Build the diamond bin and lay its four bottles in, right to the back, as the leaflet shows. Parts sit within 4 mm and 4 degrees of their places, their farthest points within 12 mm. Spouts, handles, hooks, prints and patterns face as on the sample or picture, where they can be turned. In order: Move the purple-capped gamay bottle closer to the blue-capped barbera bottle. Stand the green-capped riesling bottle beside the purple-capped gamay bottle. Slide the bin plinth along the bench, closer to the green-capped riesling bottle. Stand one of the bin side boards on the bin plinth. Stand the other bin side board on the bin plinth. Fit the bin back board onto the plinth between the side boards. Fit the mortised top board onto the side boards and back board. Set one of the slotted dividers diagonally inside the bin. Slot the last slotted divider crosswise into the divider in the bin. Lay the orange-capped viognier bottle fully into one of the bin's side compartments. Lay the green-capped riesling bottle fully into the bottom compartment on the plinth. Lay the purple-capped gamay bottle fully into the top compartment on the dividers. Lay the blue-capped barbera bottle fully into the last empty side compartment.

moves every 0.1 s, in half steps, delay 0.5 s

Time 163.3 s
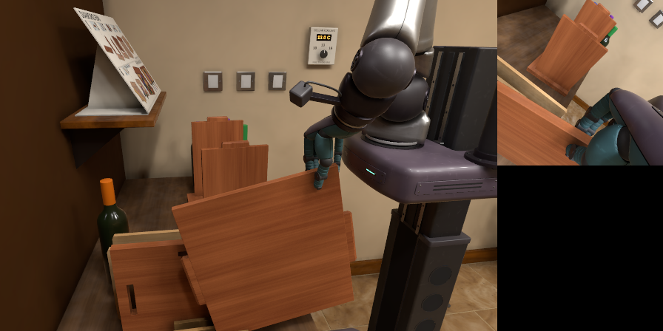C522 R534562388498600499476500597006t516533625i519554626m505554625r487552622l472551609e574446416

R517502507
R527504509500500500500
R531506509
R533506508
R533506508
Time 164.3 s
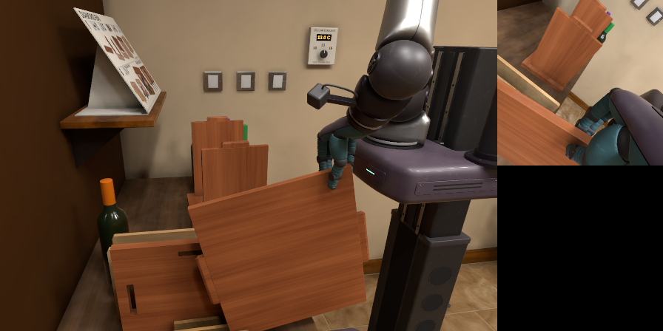C522 R541563389498600500476500597006t516533625i519555626m505554625r487551622l472550609e576446417

hold
hold
R479490499499500503500
R458482497
R430472491499500507500
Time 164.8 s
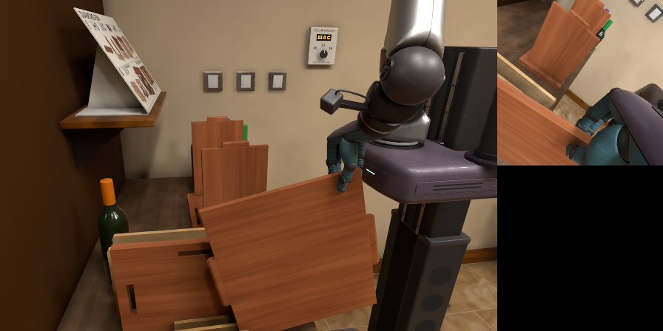C522 R545564390498600500476500597006t516533624i519555626m505554625r487551622l472551609e576445417

R409468486498500510500
R395468484497500511500
R388472484497500511500t499526489i501483493m499497499l500499500
R386476485497500511500
R385482483499500512500
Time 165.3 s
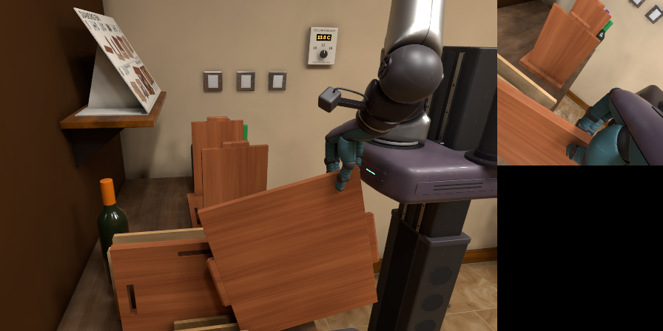C522 R543563390498600500476500597006t516533624i519555626m505554625r487551622l473551609e576445417

R383488482499500512500
R383494482499500512500
R383500484497500513500e446526465
R385506483497500513500e441530465
R385512483497500513500
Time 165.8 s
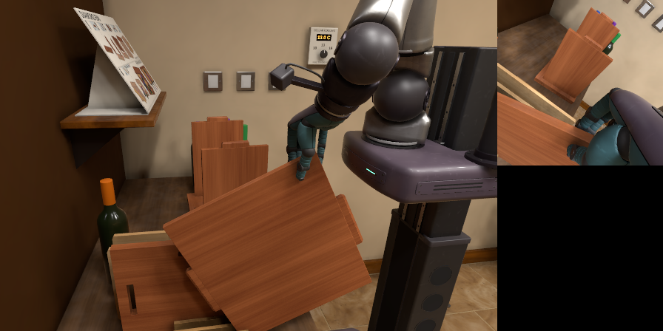C522 R522557386492600498476500597006t515533624i519555626m504554625r487551622l472550609e572446415

R387518482497500513500
R387524482497500513500m501498499l499500500
R390528483497500513500
R392534482497500513500
R394538483497500513500
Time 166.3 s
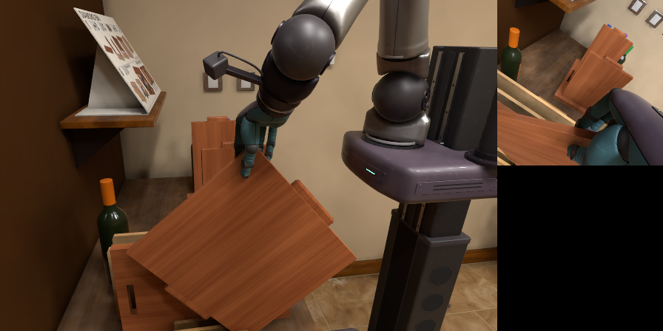C522 R497555382485599498476499597006t514533624i519555626m503554625r487551622l472550609e562451408

R395544484497500511500
R397550484497500511500
R400556484497500511500
R401560483497500513500e432580470
R405564486497500513500
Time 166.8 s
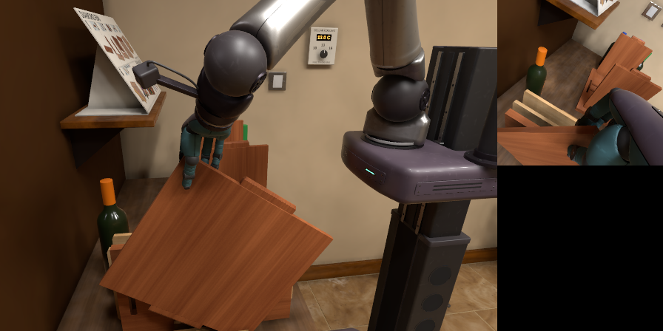C522 R472559378477597496475498597007t514533624i519555626m504555625r487552622l471551609e550460400

R409568484496500513500
R409568484496500513500
R409566484496500513500
R406566483497500513500
R409564486497502511500
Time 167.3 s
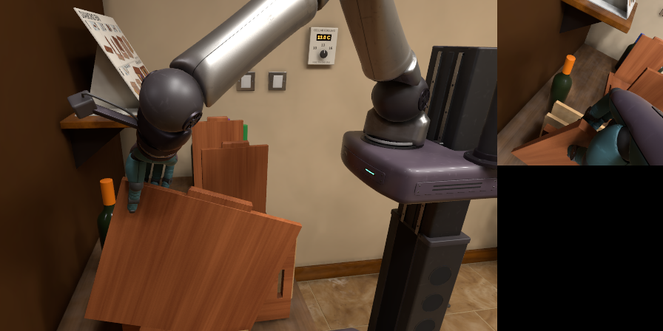C522 R450569375471595495475497597007t514533624i519555626m504555625r487552622l471551609e536473393

R422556489
R441542490498500505500t501520493i501487495r501495498
R466526495t500507498i501496499m500499500r500498499
R485518497t501499500i499501500m500501500r500501500l500501500
Rt501497500i498503500m500503500r500503500l501502500
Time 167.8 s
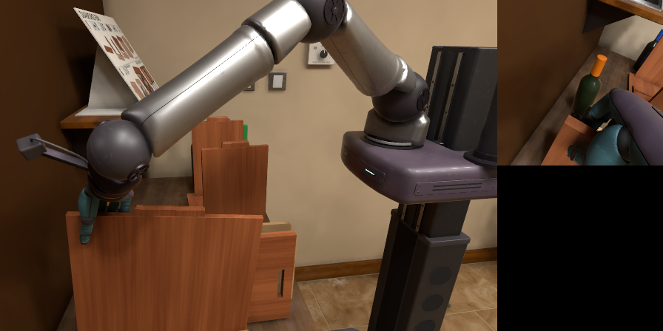C522 R429583371463593494475496597007t514533624i519555626m504555625r487552622l471551610e524493388

Rt501496500i499505500m500506500r500505500l500504500
Rt502489500i500516499m500514500r501517500l500518500
Rt502492500i501513499r501513499l500518500
Rt501496500r501510499l501512500
Rt500501500i501502500r500504500l502507499
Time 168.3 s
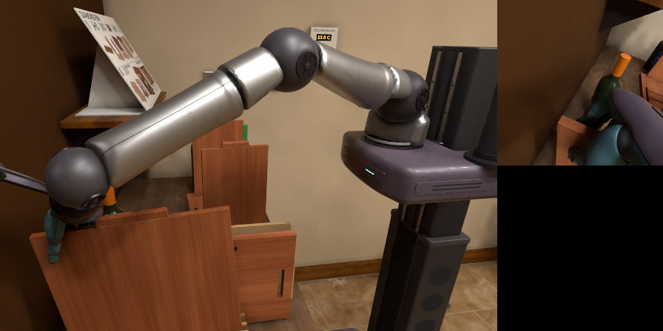C522 R417590369462592494475496597009t512531624i520556626m504555625r486553622l471551610e517510388

Rt500502500i501500500r500503500
hold
hold
hold
hold
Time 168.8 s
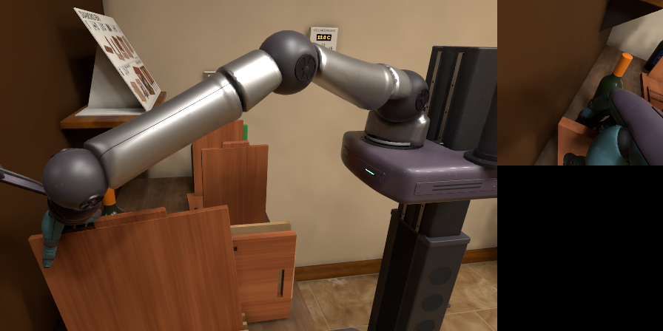C522 R417590369462592494475496597033t515522624i520570625m504569625r487568621l471569610e517511388

R522506502499500498500
R539502505501500488500
R561490509502500478500
R576486512504500469500
R587484516506500463500
R590484517506500459500e504456521
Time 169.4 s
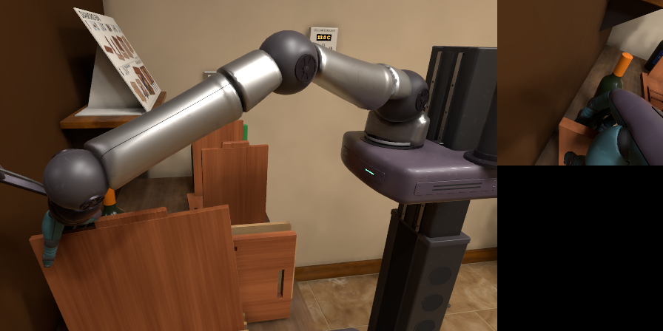C522 R417590369461592494476496597031t515524624i521570625m504570625r487571621l472573609e517511388

R590484517507500458500e502464521
R588484518506500459500
R580492515506500463500
R567500512505500470500
R549516508504500478500
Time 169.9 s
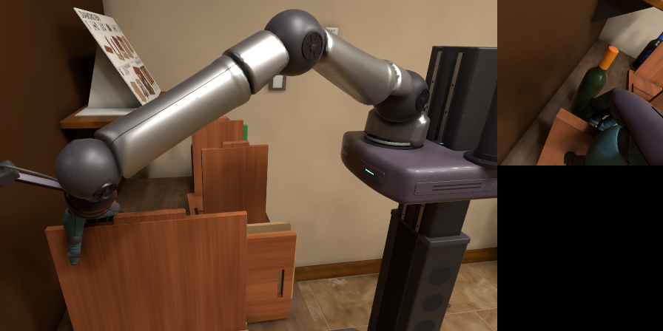C522 R429589371476597496475498597031t515524624i521570625m504570625r487571621l472573609e519502389

R531526507
R516532505
R509530504
R505520504
R504510503
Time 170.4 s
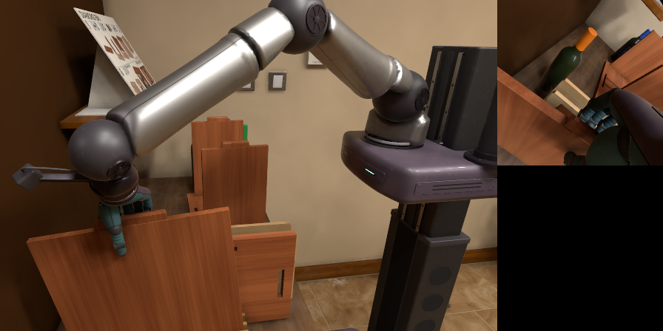C522 R447588374503600500475501597031t515524624i521570625m504570625r487571621l472573609e520495392

hold
Ri500496500m500495500r500495500l500495500
hold
Ri500496500m500495500r500495500l500495500
Ri500496500m500495500r500495500l500495500
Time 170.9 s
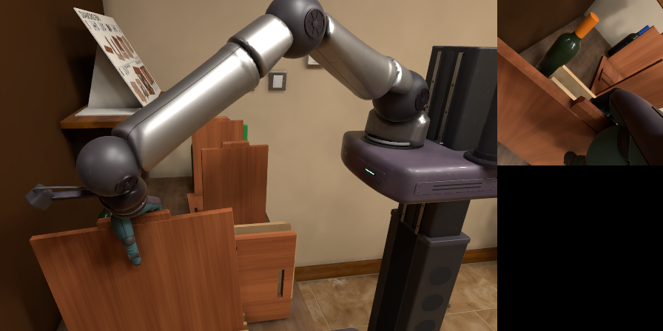C522 R451594374509600501475501597031t515524624i521570625m504570625r487571621l472573609e519497392

R502500504i500496500m500495500r500495500l500495500
Ri500496500m500495500r500495500l500495500
Ri500496500m500495500r500495500l500495500
Ri500496500m500495500r500495500l500496500
Ri500496500m500495500r500495500l500496500
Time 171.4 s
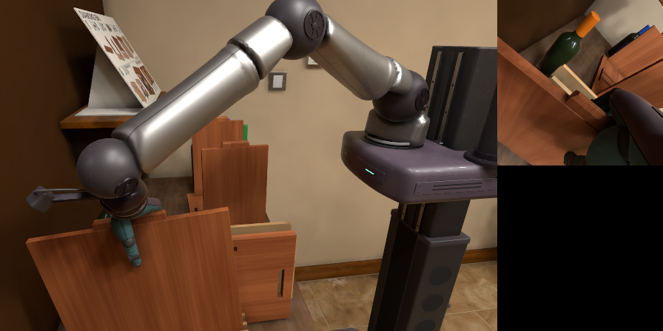C522 R451594374509600501475501597027t515524624i521566625m504565625r487566621l472568609e519497392

Ri500496500m500495500r500495500l500496500
Ri500495500m500495500r500495500l500495500
Ri500495500r500496500l500495500
Ri500495500
Rt500504500i500499500r500495500l500495500
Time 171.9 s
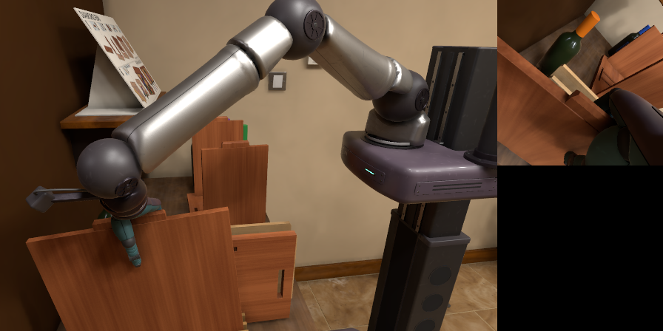C522 R451594374509600501475501597020t515524624i521560625m504557625r487558622l472560609e519497392

Rt502521495i500492496m500495497
Rt504536486i499484492m501491495
R502496504t506544477i498479488m501487492r502493497
R502480504t505542478
R502458504t505543478i497477488m500485492r502492496l501499500
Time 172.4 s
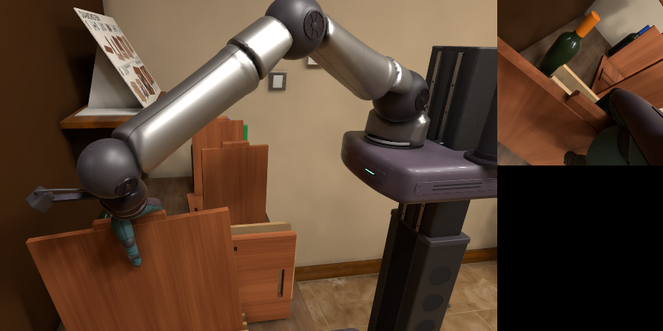C522 R451594374509600501475501597013t515524624i521553625m504551626r487552622l472553609e519497392

R502428504m500485492
R504410503
R504406503
R504424503
R501450502i498474486r500496498
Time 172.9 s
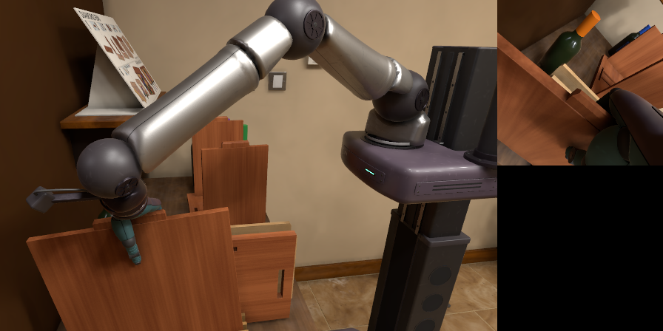C522 R452594374510600501475501597006t516530624i522551624m505550625r488549622l472550609e519497392

hold
R501488502
hold
Rt501542477r501498499
hold
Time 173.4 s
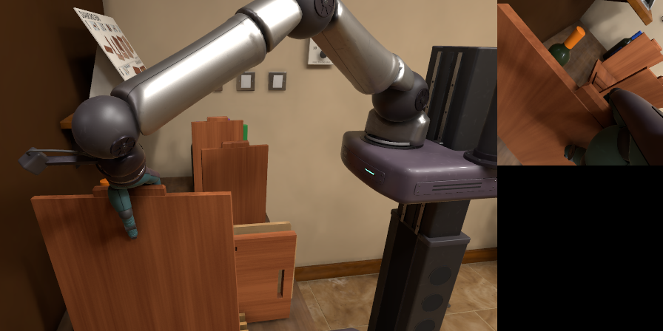C522 R452579374509600501475501597005t518531624i520553625m504549625r489545620l473549609e523488393

R502484504
R503464505498498501500
R504434507496496505500e515462519
R506402511495494507500e525444527
R506378511494494510500t500542478e534434532
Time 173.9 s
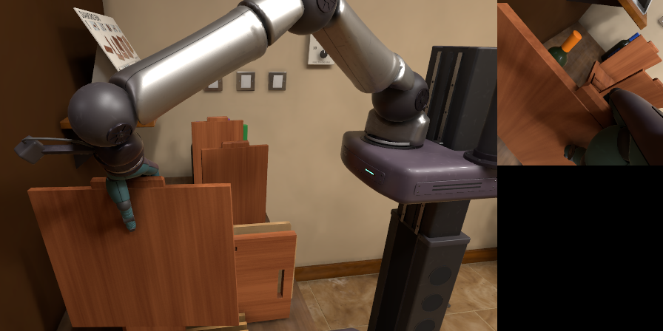C522 R452576374509600501475501597005t518531624i521553625m504549625r488545621l473549609e523487394

R506364512494494510500e542432533
R508360512492494511500e544432533
R507358514492492511500e545436535
R507358519492488511500e546438537
R508360525491484509500e549440542
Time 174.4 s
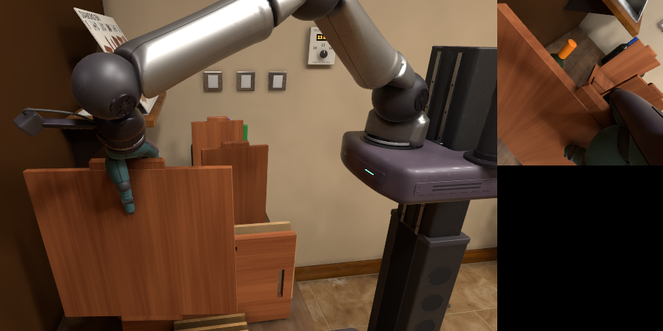C522 R452566375506600500473502596005t518531624i521553625m504549625r488545621l473549609e526482396

R511364535492478506500e553438551
R514372545491470505500t499542478i497474485e558438560
R517388554492462502500e562440567
R519412562493456499500e563448569
R518436565494454497500
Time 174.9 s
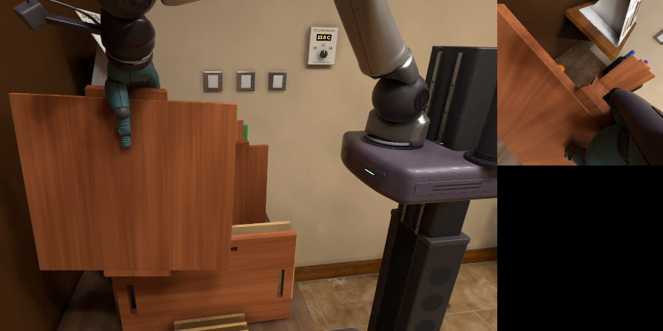C522 R452538377498600495467505594005t517531624i521553625m504549625r488545621l473549609e536467404

R518456565495454496500
R517468563495454494500
R515474564495454494500
R509482565499454494500
R499492564504454495500
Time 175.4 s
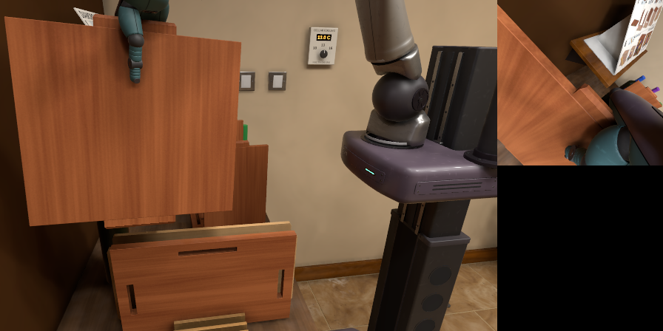C522 R455515387499599489445509583005t517530624i522552625m504549625r488546621l473549609e548454416

R481506559511456499500
R463520551518462504500
R455528539521470505500
R458528528519478506500t498542477
R472520516514486506500
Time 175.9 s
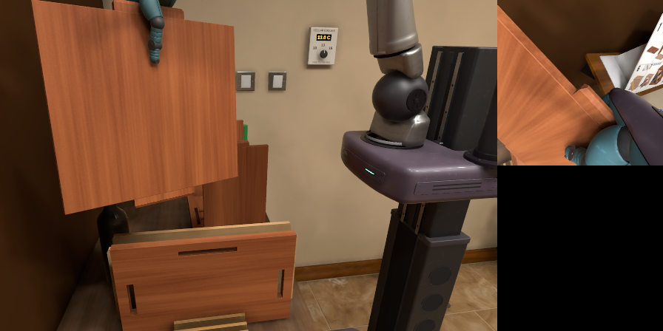C522 R458510400507599487421513560005t517530624i522552625m504549625r488546621l473549609e559448428

R487508509
hold
hold
hold
B497497500
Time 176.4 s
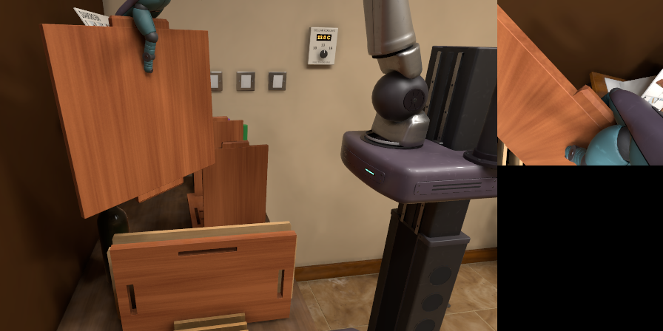C522 R450515409507600502409505540005t516530624i522552625m504549625r488546621l473549609e557449430

B488488500
B476477500
B468470500
B469470500
B477477500
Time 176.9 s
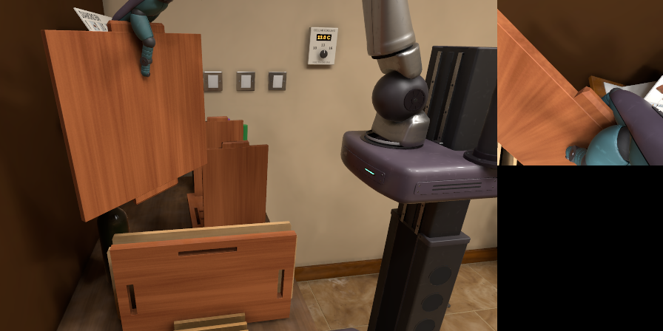C522 R449516409505600504408503538005t516530624i522552625m504549625r488547622l473549609e556449430

B489489500
hold
Rt499542478i497475486m501485491
hold
hold
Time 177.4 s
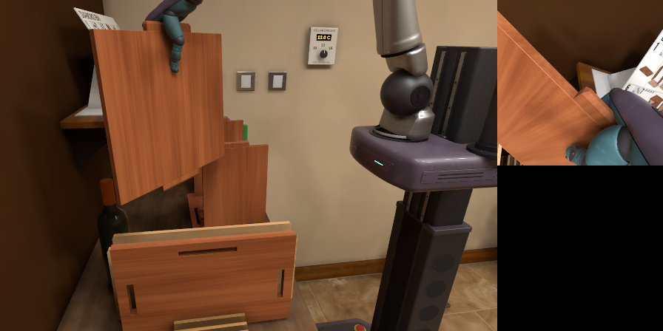C522 R461515425504600504408503539005t515530624i522552625m504549626r488547622l473549609e566449443

hold
hold
hold
hold
hold
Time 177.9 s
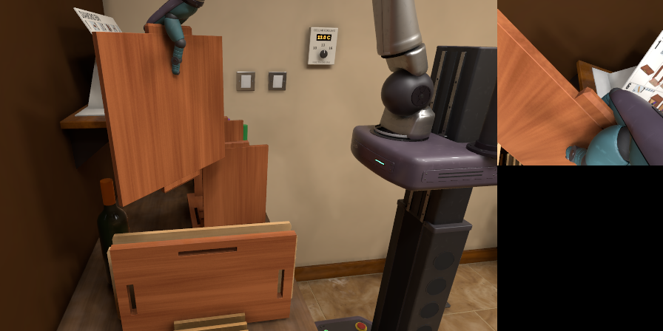C522 R460517424505600504408503538005t515530624i521552625m505549626r488547622l473549609e567449445

hold
R518482509501496497500
R533468517502490495500
R556448534501480493500
R570434552501472493500
R567426578497464495500
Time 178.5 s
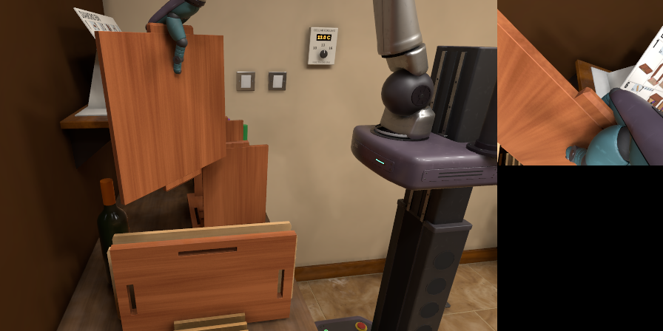C522 R460516425505600504408503539005t515530624i521552625m505549626r488547622l473549609e567449445

R555428598494460497500
R528438616488458499500
R507450627484456504500
R486460633480458508500
R474466637477460512500
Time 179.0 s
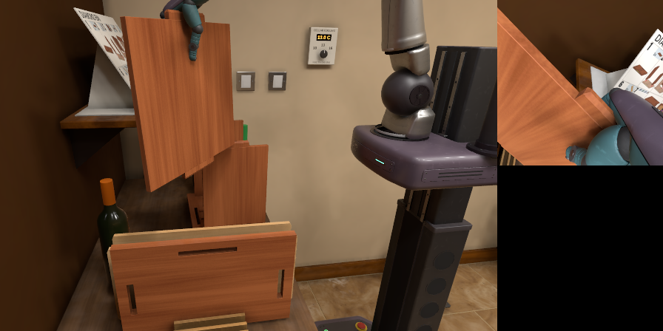C522 R469509431508600505404506528005t515530624i521552625m505549626r488547622l473549609e576446449

R468476638477460512500
R464482636480460513500
R461494633485462510500
R456506629493462508500
R451522622501464506500
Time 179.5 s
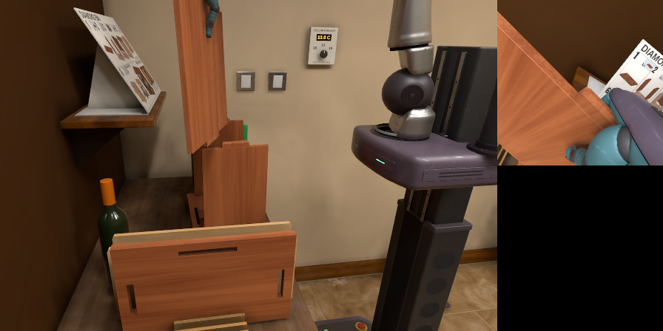C522 R473498455506600497400505497005t515530624i521552625m505549626r488547622l473549609e586444454

R449536614510466506500
R447548602516470505500
R451552588520476503500
R458548567522482502500
R470538547519486502500
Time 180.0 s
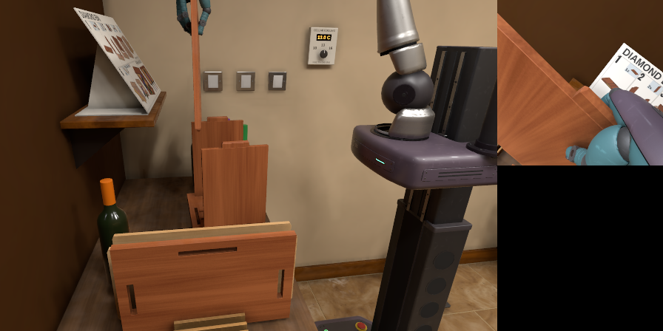C522 R464497483501599487405497470005t515530624i521552625m505549626r488547622l473549609e573448467

R485520523
R496506509
hold
hold
hold
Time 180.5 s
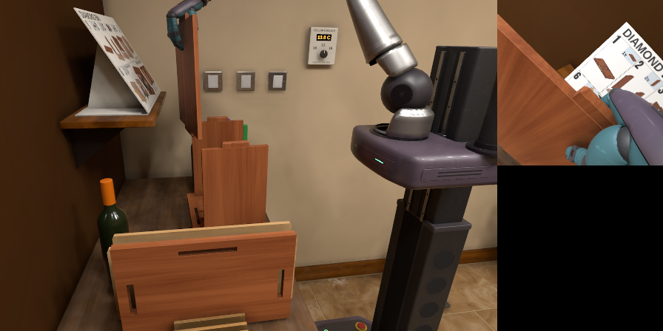C522 R453508503500600499412499452005t515530624i521552625m505549626r488547622l473549609e556460481

hold
hold
R503492494
hold
hold
Rm501484490r501495497
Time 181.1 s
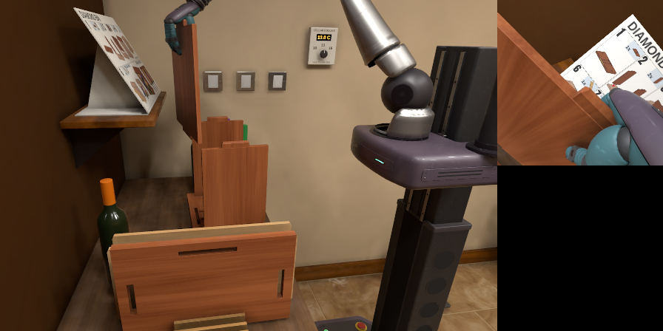C522 R451511505499600502414501450005t515530624i521552625m505549626r488547622l473549609e553463483

hold
hold
R505512497501502502500
R504536500501504502500
R504570500503508501500
R504594503503512501500
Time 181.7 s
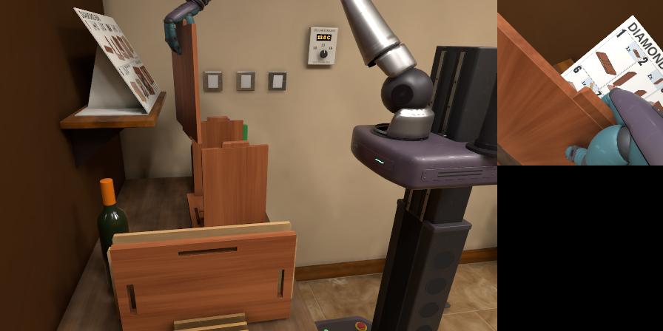C522 R451511505499600502414501450005t515530624i521552625m504549626r488547621l473549609e553463483

R505614502503514501500
R505620502501514502500
R507618501501512502500
R510608502501510502500
R512594501m502483489
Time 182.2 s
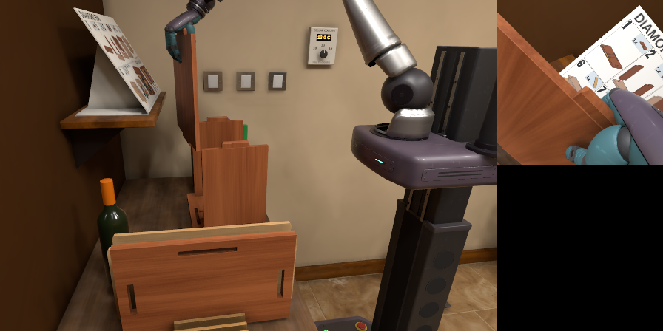C522 R451518505499600503412500452005t515530624i521552625m503549626r487547621l473549609e554462483

R512584501
R512584501
R512590501
R511596499
R509598500
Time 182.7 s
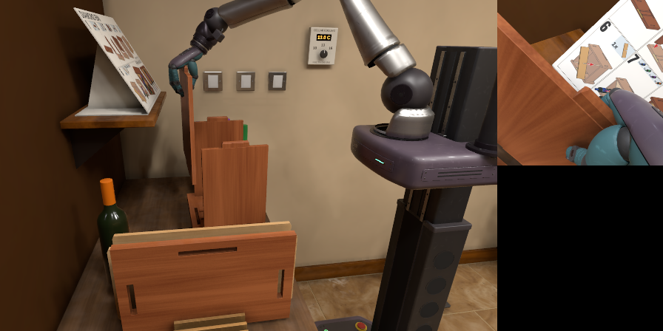C522 R452544506498600503408500460005t515530624i521552625m503549626r487547621l473549609e554463484

R507598501
R507594501
R506580499
R506558499
R506532499
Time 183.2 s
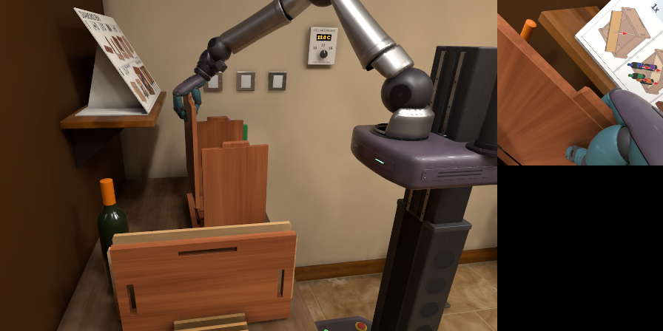C522 R454564506498600504408500461005t515530624i521551625m504549626r487547621l473549609e551468489

hold
hold
hold
hold
R504498495
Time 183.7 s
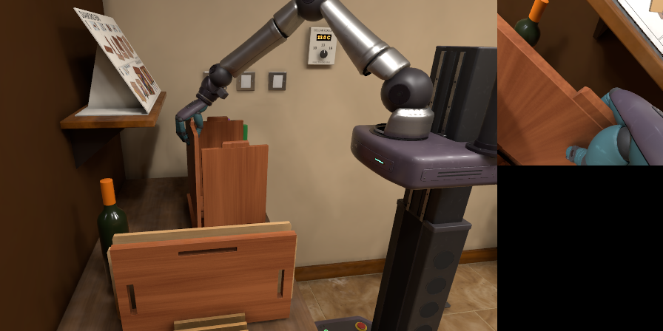C522 R454582507498600504408500461005t515530624i521552625m504549626r487547621l473549609e547477496

R509504495499502498500
R512508496
R512508496
hold
R505498497
R504494498
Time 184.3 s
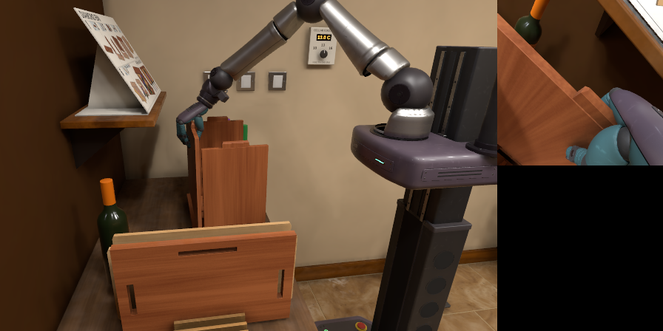C522 R455584507498600504408500461005t515530624i521551625m504549626r487547621l473549609e547478497

hold
hold
R504500500
R504506500
R504512500
R502512499
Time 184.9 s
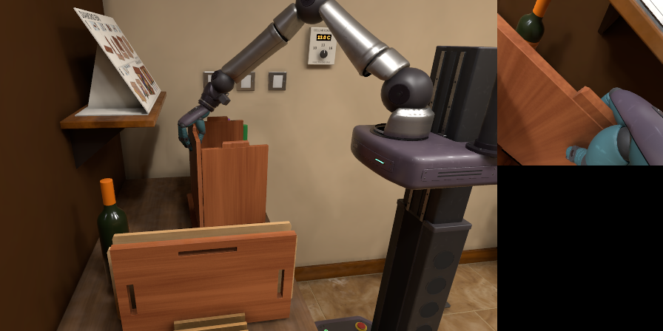C522 R456586506499600503408500461005t515530624i521551625m504549626r487547621l473549609e547479498

R502506499
hold
R504500498
R504500498t499542479r501496498
hold
hold
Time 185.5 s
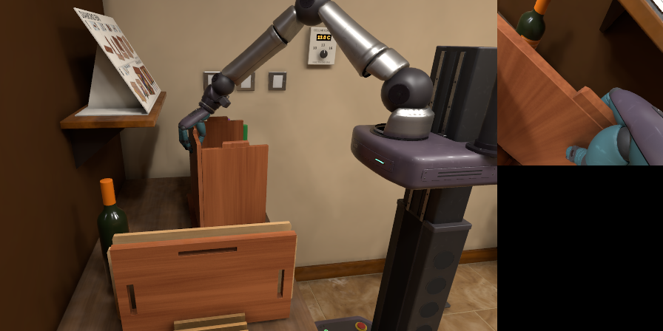C522 R456589506499600503408500461005t515530624i521552625m504549626r487547621l473549609e546480499

R504508498
R504516498
R504526498
R505534497
R507540496
R505538497t506544476i498477487m501487492r501495498
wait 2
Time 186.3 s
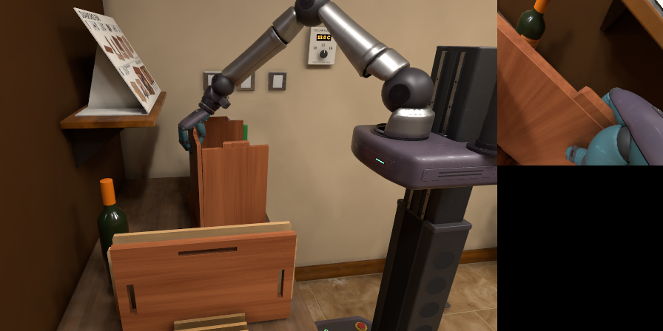C522 R456589507499600503408500462005t515530624i521551625m504549625r487547621l473549609e546481499

R506516499
R504510500
R504504500
R504500500
R504498500
